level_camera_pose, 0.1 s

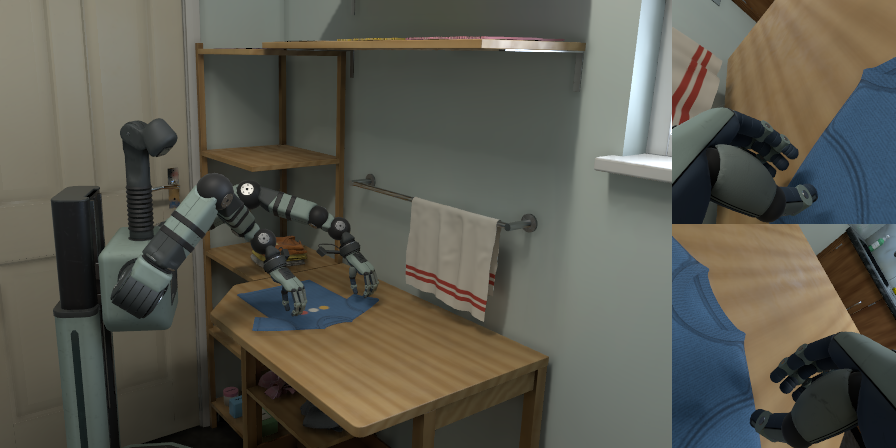R -107 670 1659, 1 100 -1, 78 -1 -63, 27, tips 13 19 104, 18 59 105, 3 59 105, -11 60 102. L 83 680 1823, 1 100 -1, -76 2 65, 25, tips 13 -20 105, 18 -58 106, 3 -58 105, -11 -59 102. Base. Camera 726, 0 25 97, 100 -1 0
R473668665501600499578499437027t500500500i500500500m500500500r500500500 L521670706501600499424502565025t500500500i500500500m500500500r500500500 B500500500

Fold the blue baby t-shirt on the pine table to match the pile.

R472669663501600499572499430028t499500500m500501500 L522671703501600500422501563025
